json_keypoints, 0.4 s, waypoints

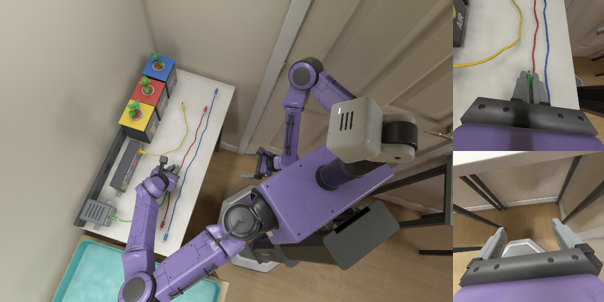R 263 26 818, 47 48 -74, 72 -70 0, 94. L 385 304 874, 33 -55 -77, -85 -52 1, 12. Base. Camera 70 362 1967, 24 -24 -94, -52 -85 8
{"right": {"points": [207.3, -31.8, 907.1, 222.2, 66.1, 818.4, 304.2, -13.2, 818.1]}, "left": {"points": [344.7, 370.5, 965.7, 371.1, 296.0, 874.0, 398.0, 312.6, 873.7]}, "base": [0.0, 0.0, 0.000]}

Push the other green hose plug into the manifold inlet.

{"right": {"points": [207.6, -31.2, 907.2, 222.5, 66.6, 818.5, 304.5, -12.7, 818.2]}, "left": {"points": [364.9, 381.6, 963.6, 396.2, 310.4, 871.6, 413.4, 321.0, 871.5]}}
